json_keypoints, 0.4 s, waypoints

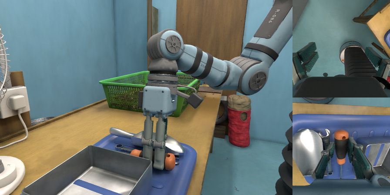R 424 -238 53, 13 14 -98, 70 69 19, 33. L 552 212 200, 0 0 -100, 0 -100 0, 120. Camera 571 84 269, -34 -91 -24, -93 36 -1
{"right": {"points": [408.7, -254.6, 170.8, 405.8, -256.1, 47.9, 442.8, -219.4, 58.1]}, "left": {"points": [552.3, 211.9, 319.5, 552.2, 142.0, 199.4, 552.3, 282.0, 199.6]}}

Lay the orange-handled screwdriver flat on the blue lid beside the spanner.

{"right": {"points": [407.8, -253.5, 162.8, 400.4, -260.9, 38.5, 447.7, -213.7, 51.5]}, "left": {"points": [552.1, 211.6, 319.6, 552.1, 141.7, 199.6, 552.1, 281.7, 199.7]}}
